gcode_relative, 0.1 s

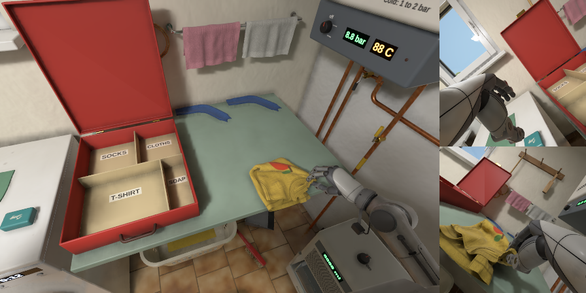R 459 -415 58, 58 21 -79, 74 26 61, 0, tips 18 46 132, 25 61 135, 7 61 135, -11 56 131. L 461 481 253, 42 6 -91, -90 -11 -42, 70, tips 12 -8 134, 25 -94 136, 7 -94 136, -11 -94 132. Base. Head -12 46. Camera 130 -16 648, 68 -14 -72, -20 -98 0

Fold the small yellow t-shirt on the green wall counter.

T1 G91 G1 X0.1 Y-0.1 Z0.6 A0.0 B-0.1 C0.3 S0.0
T2 G91 G1 X0.0 Y0.0 Z0.0 A0.0 B0.0 C0.0 S69.2
